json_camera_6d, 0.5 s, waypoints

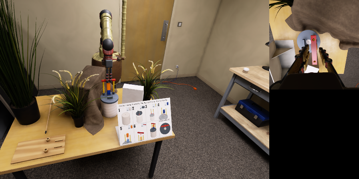R -210 -84 1235, -7 84 53, -30 -53 79, 36. Base. Camera 943, 7 -84 -54
{"arm": {"position": [-0.210, -0.084, 1.235], "rotation": [-0.950, 0.104, -0.296, -0.305, -0.530, 0.791], "gripper": 0.036}, "base": [0.000, 0.000, 0.000]}

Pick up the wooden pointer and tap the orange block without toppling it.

{"arm": {"position": [-0.216, -0.111, 1.223], "rotation": [-0.950, 0.105, -0.295, -0.304, -0.531, 0.791], "gripper": 0.036}, "base": [0.000, 0.000, 0.000]}
